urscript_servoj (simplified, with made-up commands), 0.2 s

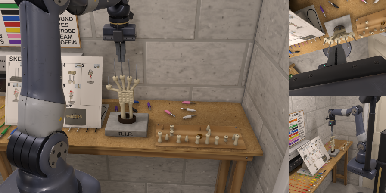R joints 5 22 72 0 86 -19, 503 -37 313, 0 0 -100, 25 -97 0, 3. Torso joints 508. Base. Camera -329 -404 674, 82 28 -50, 31 -95 -1
servoj([0.0830, 0.3897, 1.2553, -0.0010, 1.4937, -0.3319])
rq_move(248)
set_torso([0.508])
set_base([0.000, 0.000, 0.0000])

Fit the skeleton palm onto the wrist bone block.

servoj([0.0831, 0.3902, 1.2612, -0.0015, 1.4877, -0.3320])
rq_move(218)
